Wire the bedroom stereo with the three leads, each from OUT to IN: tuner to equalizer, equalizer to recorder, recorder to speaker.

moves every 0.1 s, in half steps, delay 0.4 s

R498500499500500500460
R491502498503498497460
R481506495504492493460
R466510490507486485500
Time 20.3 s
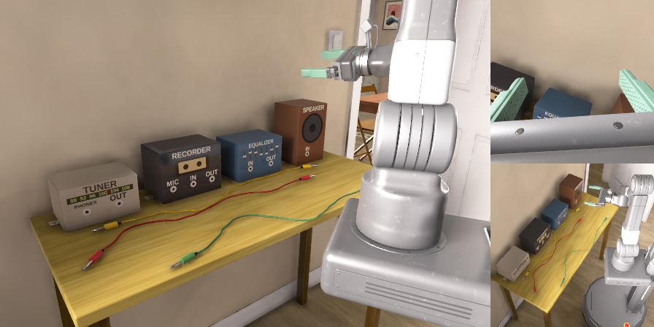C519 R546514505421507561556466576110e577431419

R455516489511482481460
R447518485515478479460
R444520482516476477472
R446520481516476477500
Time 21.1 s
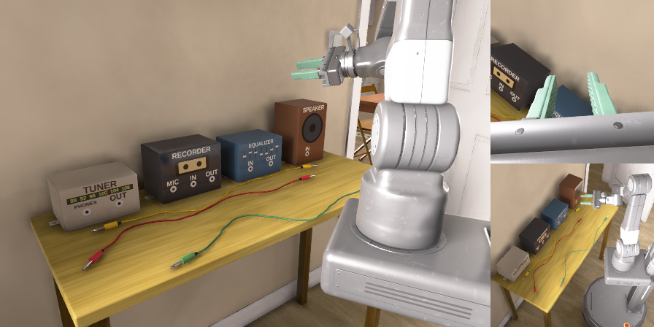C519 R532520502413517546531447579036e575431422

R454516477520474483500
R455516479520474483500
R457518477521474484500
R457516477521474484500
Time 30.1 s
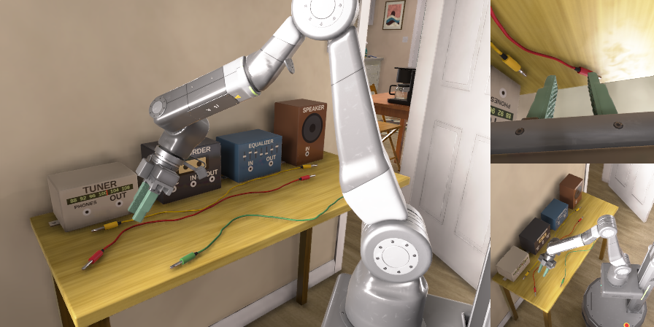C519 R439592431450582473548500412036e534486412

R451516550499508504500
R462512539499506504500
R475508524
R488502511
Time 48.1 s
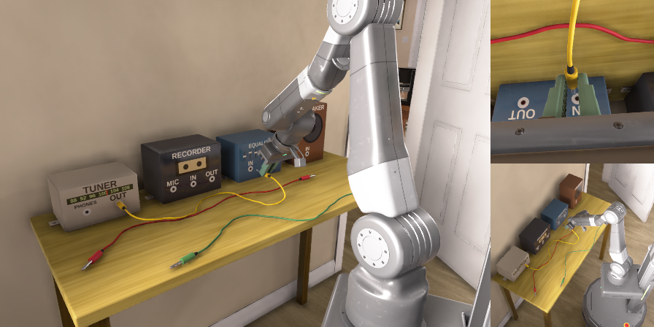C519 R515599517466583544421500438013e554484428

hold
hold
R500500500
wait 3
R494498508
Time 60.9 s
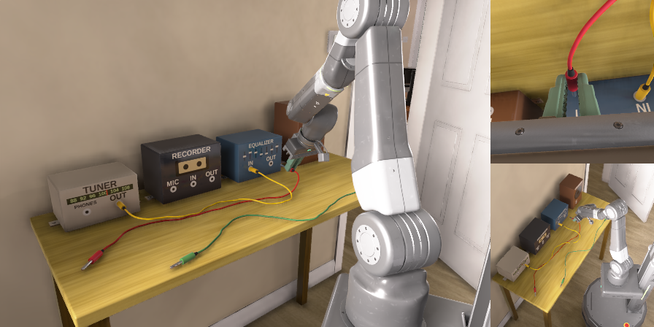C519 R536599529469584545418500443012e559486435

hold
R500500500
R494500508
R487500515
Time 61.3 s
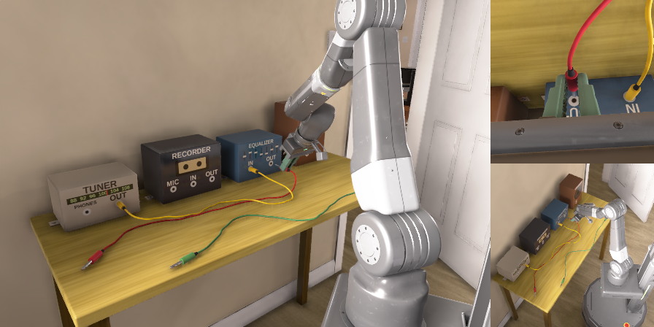C519 R533599530466584542422500438012e559486437

R486498517
R487498515
R489498514
R489498514
R486498514
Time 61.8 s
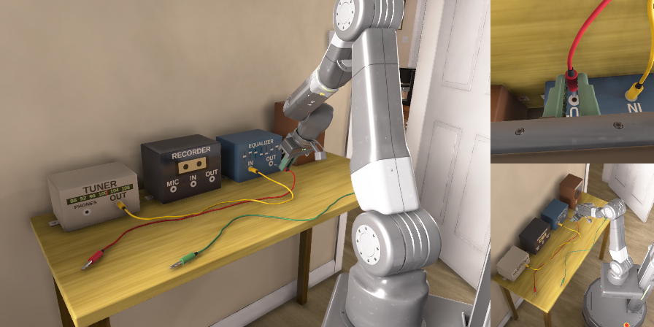C519 R532600532466584542422500438012e558487438

R484498516
R483498517502500501500
R482498522
R480498525
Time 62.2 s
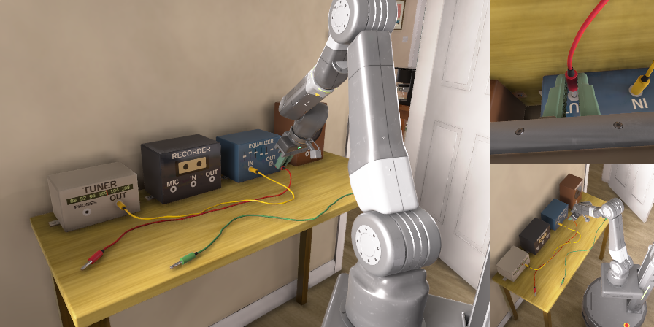C519 R529600535466584542422500438012e557488441

R477496528
R472498534
R471498535
R477498525
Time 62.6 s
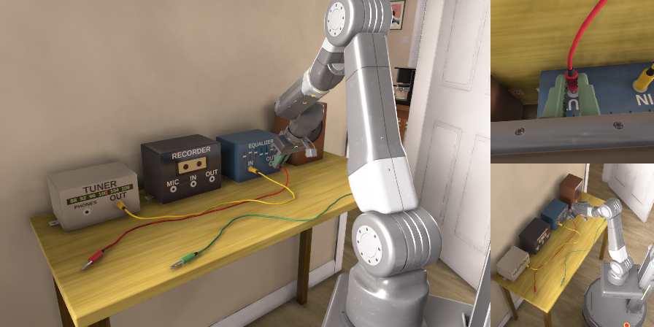C519 R527600538467584542421500438012e555490443

R481498523507500504500
R490498510
R500498497
R502498494
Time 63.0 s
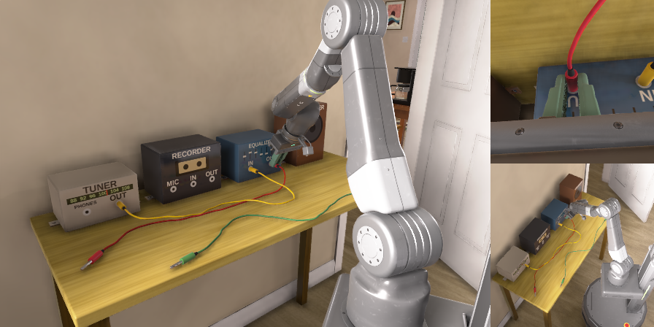C519 R525600541468586540421499438012e554491446

hold
hold
R500498497500500500518
R498498499
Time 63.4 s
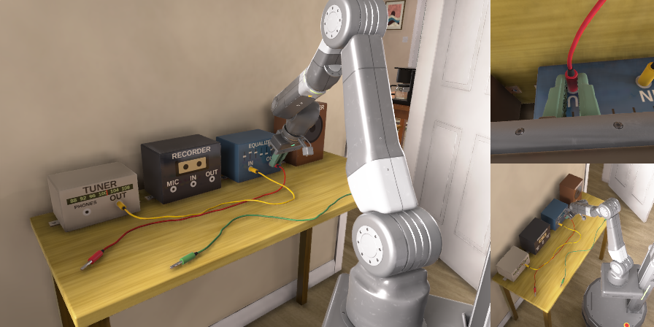C519 R525600541467585542421500438012e554490445

hold
hold
hold
hold
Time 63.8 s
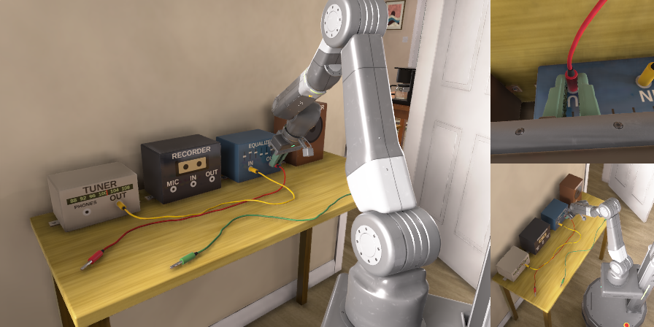C519 R525600541467584543421500439012e554490444

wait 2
R500482490502498501506
R496464476502494501500
R474460450500484500500
R448468428500474500500
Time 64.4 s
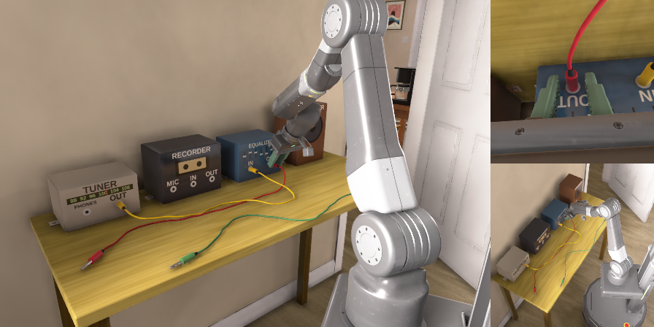C519 R525600540467584543421500439030e554490444

R431478417500468500500
R428486417500464500500
R429494420500462500500
R430498421500462500500
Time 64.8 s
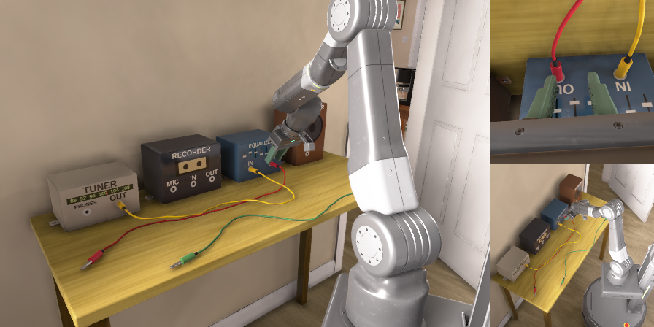C519 R521593533463584540427500432036e556487438

R432500423500462500500
R432500423499462502500
R432498423499464502500
R434498422500464500500
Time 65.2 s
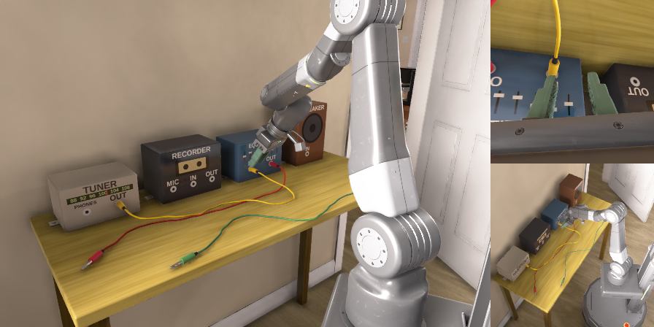C519 R506591516454584530447501415036e555484429

R434498422500462500500
R435500422499462502500
R435500422499462502500
R433498421498462499500
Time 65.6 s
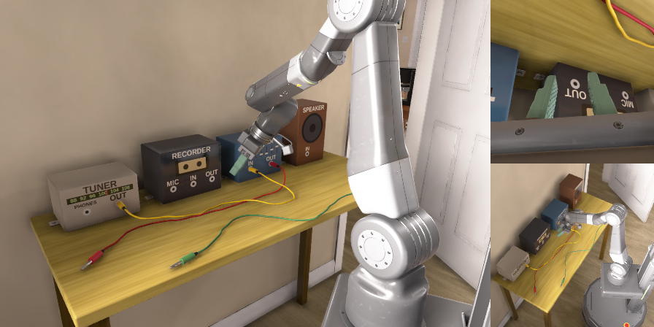C519 R491591499448584516472501404036e553483424

R435498422500464500500
R436500424500464500500
R436500424499462502500
R435498422499462502500
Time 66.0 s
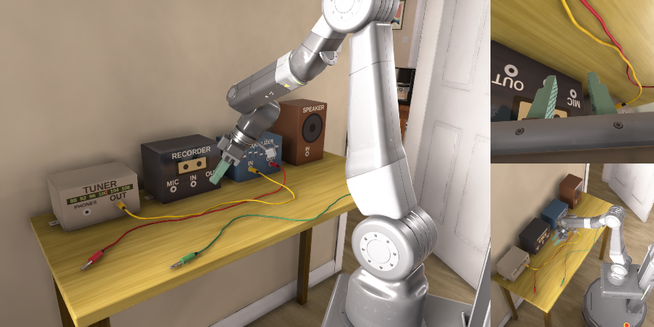C519 R477591483445584500500500400036e550483422

R437498422500464500500
R439498423500464500500
R439500423499462502500
R438498425499462502500
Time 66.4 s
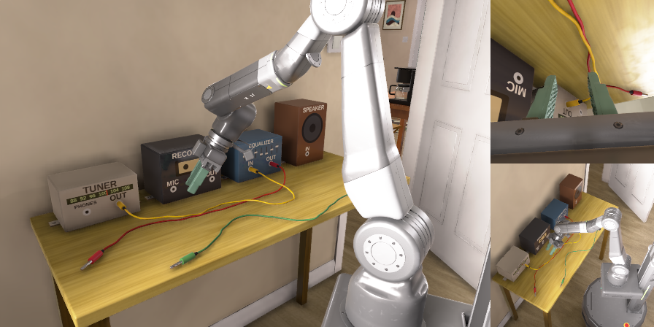C519 R463591466448584485528500404036e544484420

R438498425500464500500
R439498423500464500500
R439500423499464502500
R440504425499462502500
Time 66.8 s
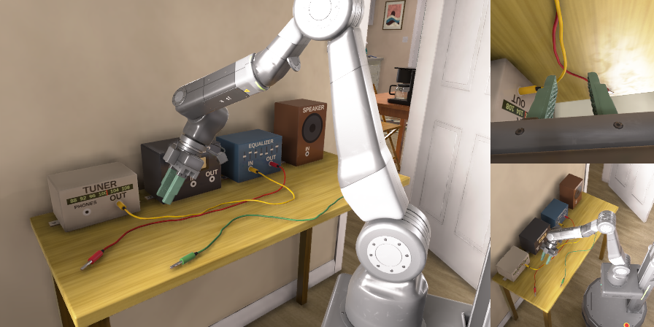C519 R449591450454584471553500415036e536486419

R443514427500464500500
R447524433500466500500
R458526447499474502500
R473522464499482502500
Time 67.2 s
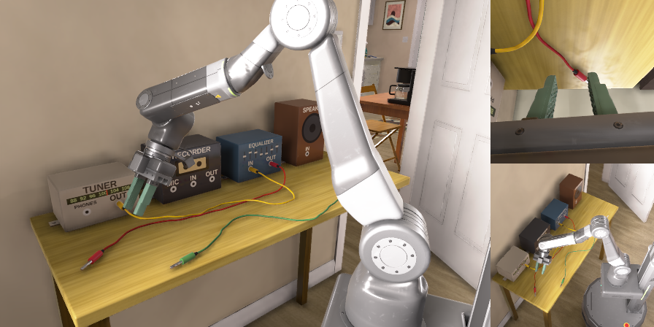C519 R435592433463584460574500433036e526490417

R487510481499490502500
hold
hold
hold
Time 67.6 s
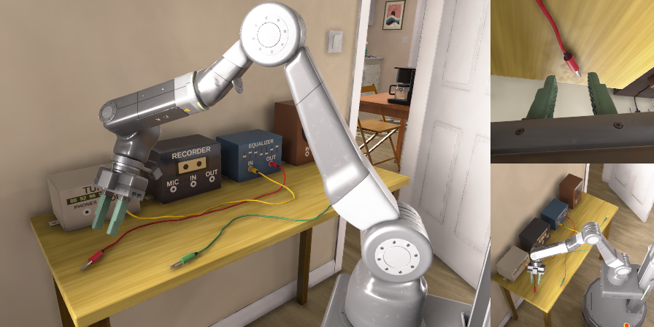C519 R424597420474584452587500451036e513497415

hold
hold
R503498503
hold
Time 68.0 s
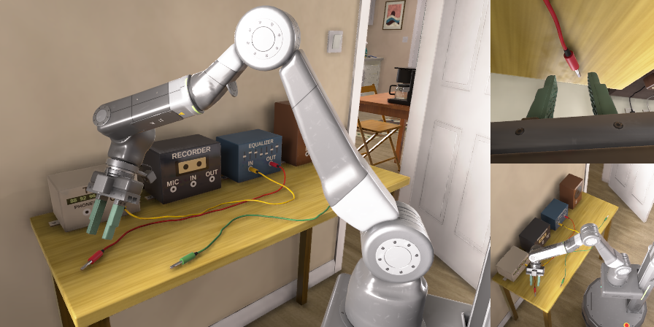C519 R423598419475584451589500454036e511498415

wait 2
R498512493500502500500
R496524486500504500500
R494536482500504500500
R493538484500504500500
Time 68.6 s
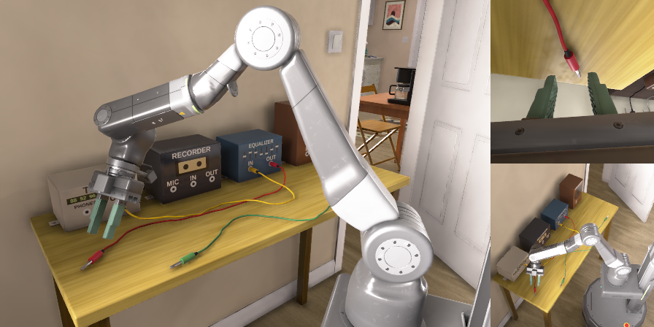C519 R423598419475584451589500454036e511498415

R495534488
R498524493
R500512497
hold
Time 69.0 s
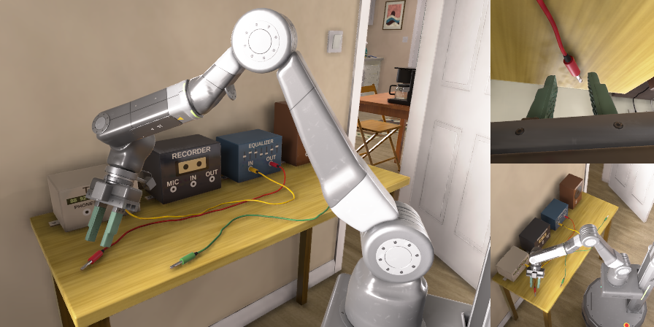C519 R422602417474584452588500452036e509500414

R503498500
R503498500500500500464
hold
hold
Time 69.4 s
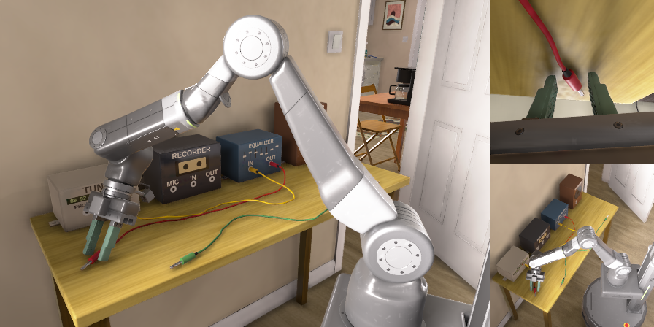C519 R421608415473584452587500451036e506502414

hold
hold
hold
hold
hold
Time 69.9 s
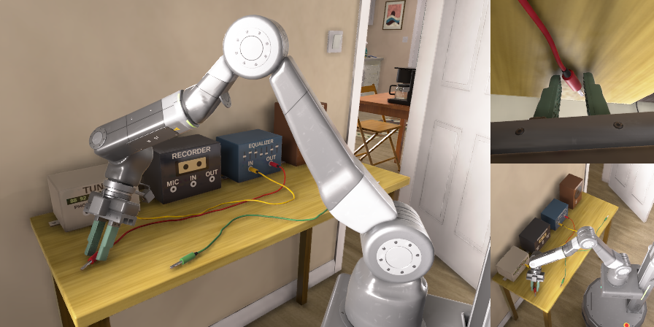C519 R421608415473584452587500451015e506502414

hold
R505480504502502501500
R511460512502506501500
R525440529500516500500
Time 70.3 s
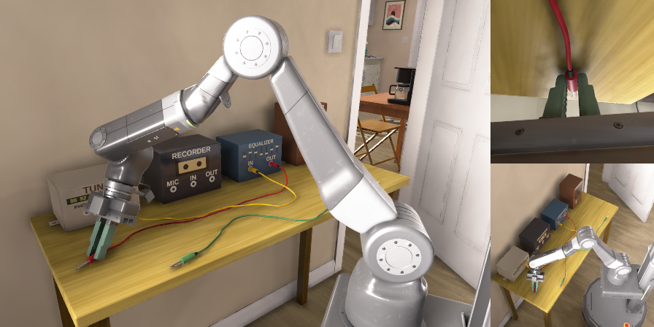C519 R421608415473584452587500451012e506502414

R538432545500526500500
R544440550500532500500
R542458550500536500500
R535478545500536500500
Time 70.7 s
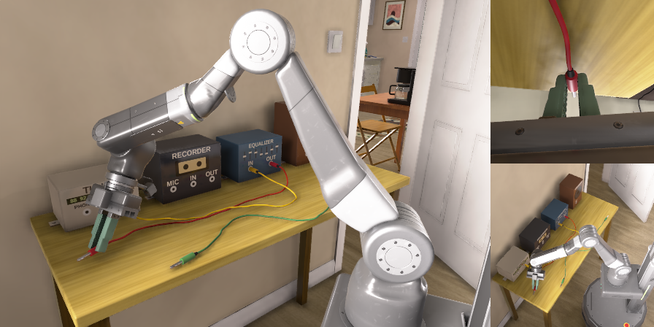C519 R423603417471584454585500448012e509500414

R532490540500536500500
R529498537500536500500
R529498537500536500500
R529498534500536500500
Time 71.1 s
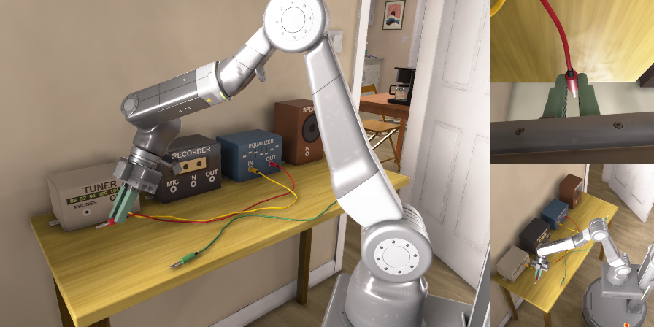C519 R431592428461584462570500429012e523491414

R530498536501536498500
R529498537501536498500
R529498537500538500500
R532498537502538501500
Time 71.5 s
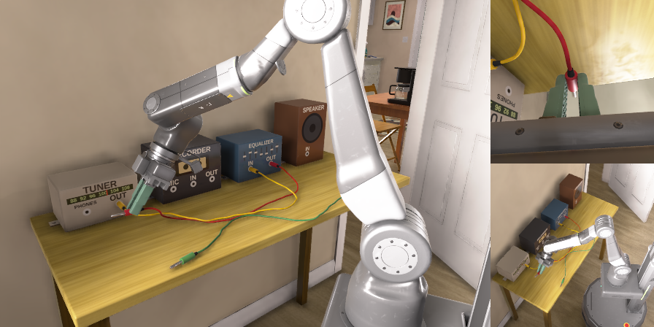C519 R437591436452583473548500412012e531488414

R532500537502536501500
R530500536500536500500
R532500537500536500500
R532498537501536498500
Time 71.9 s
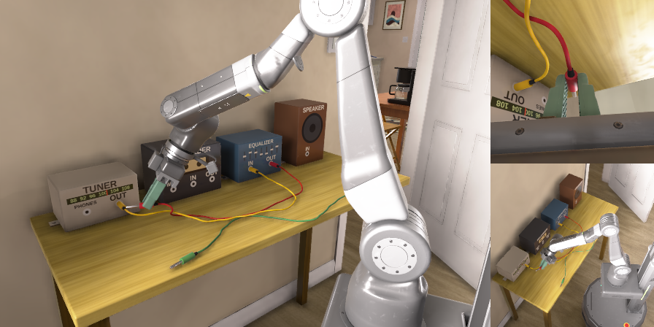C519 R444591444447584488522500402012e537485412

R532498540501536498500
R532500540500536500500
R533500538500538500500
R533498535500538500500
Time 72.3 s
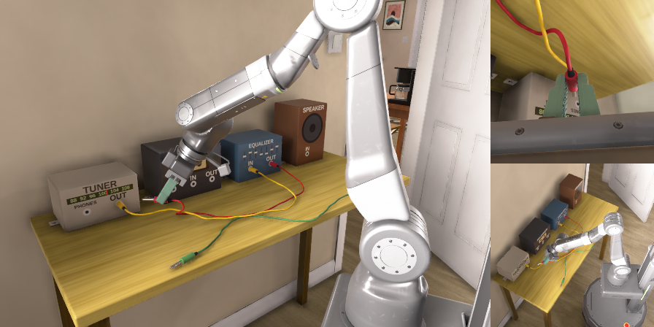C519 R450591452445583503495500400012e542483411

R533498535502536501500
R533500538500536500500
R533500538500538500500
R534504541500538500500
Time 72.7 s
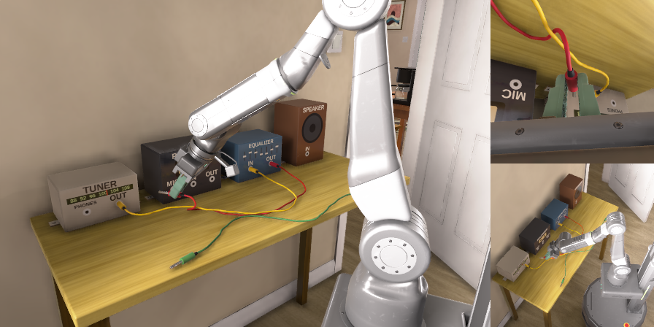C519 R457591460448584517468500405012e545482410

R534510544500536500500
R536524551500536500500
R535534558502536501500
R529534550502528501500
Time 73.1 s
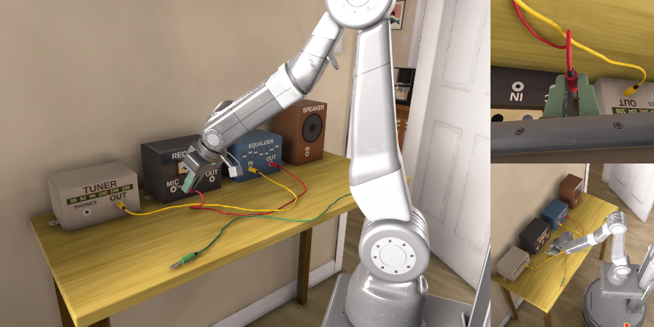C519 R464591468455584531444500417012e547482409

R521528538500520500500
R512514520
hold
hold
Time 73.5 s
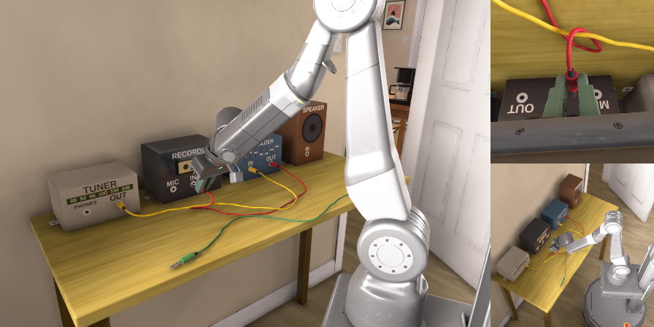C519 R471597480464584541424500435012e543483413

hold
hold
hold
R500500500
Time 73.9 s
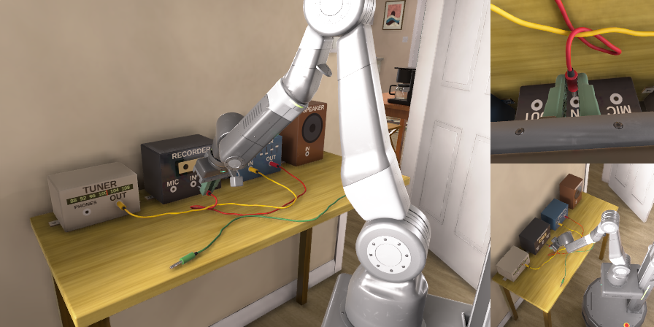C519 R473600483467584543420500439012e540485417

R496500505
R491500514
R487498518
R487500518
R489498517503500500500
R490498515
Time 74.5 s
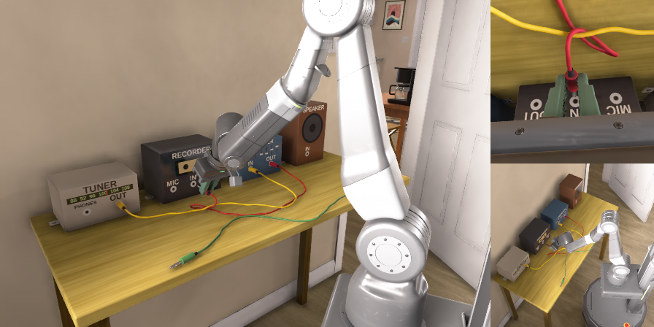C519 R472600484467584543420500439012e540485417

R487498515
R486498517
R486498520
R485498521
